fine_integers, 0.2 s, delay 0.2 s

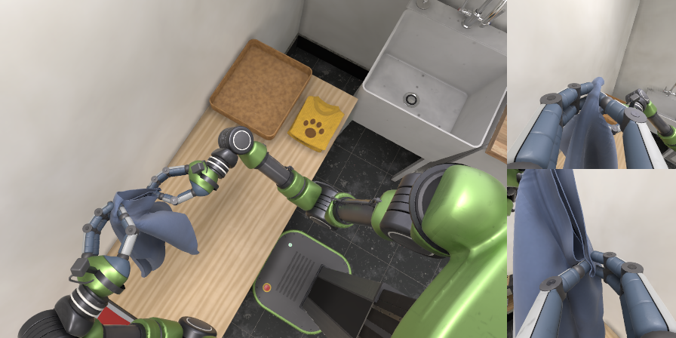R 595 -10 590, 67 74 8, 74 -67 1, 0, tips 0 -6 146, 12 7 148, -12 6 147. L 587 63 740, 49 -85 -17, -87 -50 0, 0, tips 0 8 145, 12 -6 147, -12 -6 146. Base. Camera 319 -15 1373, 12 -20 -97, -86 -51 0
59519,-1001,58999,-16467,-7382,-17915,0,0,-561,14617,1152,742,14754,-1151,627,14685,58742,6330,73954,17436,-10043,14591,0,0,790,14526,1151,-567,14656,-1152,-595,14623,0,0,0

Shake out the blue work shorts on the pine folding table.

60214,-1937,60023,-16571,-9455,-19296,0,0,2655,12439,1152,-1884,13298,-1152,-1730,13303,58477,6072,72599,17498,-9973,14644,0,0,-2249,12566,1151,1775,13298,-1152,1737,13332,-3,19,3
